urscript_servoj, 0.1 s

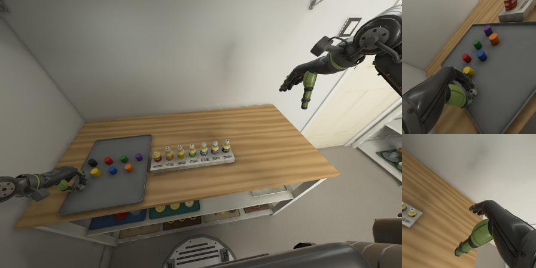R joints 100 75 -68 103 -98 87 -153, 468 -391 1120, 0 0 -100, 100 0 0, 96, tips 15 -12 123, 21 106 124, 4 106 125, -13 107 122, -28 104 102. L joints 74 90 -100 101 93 -29 -14, 414 452 814, 0 1 -100, -94 34 1, 12, tips 15 -34 125, 24 -61 126, 6 -60 125, -9 -41 66, -21 -39 59. Torso joints 388. Base. Camera 101 -12 1359, 69 -11 -71, -15 -99 0
servoj([1.7367, 1.3146, -1.1920, 1.8028, -1.7038, 1.5123, -2.6711]) # right
rq_move(0) # right
set_thumb([0.015, -0.012, 0.123]) # right
set_index([0.021, 0.106, 0.124]) # right
set_middle([0.004, 0.106, 0.125]) # right
set_ring([-0.013, 0.107, 0.122]) # right
set_little([-0.028, 0.104, 0.102]) # right
servoj([1.2885, 1.5681, -1.7382, 1.7619, 1.6312, -0.5006, -0.2490]) # left
rq_move(224) # left
set_thumb([0.015, -0.034, 0.125]) # left
set_index([0.024, -0.061, 0.126]) # left
set_middle([0.006, -0.060, 0.125]) # left
set_ring([-0.009, -0.041, 0.066]) # left
set_little([-0.021, -0.039, 0.059]) # left
set_torso([0.388])
set_base([0.000, 0.000, 0.0000])

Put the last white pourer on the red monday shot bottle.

servoj([1.2848, 1.5654, -1.7401, 1.7585, 1.6320, -0.4940, -0.2509]) # left
rq_move(238) # left
set_thumb([0.015, -0.040, 0.123]) # left
set_index([0.024, -0.058, 0.125]) # left
set_middle([0.006, -0.057, 0.124]) # left
set_little([-0.021, -0.039, 0.058]) # left
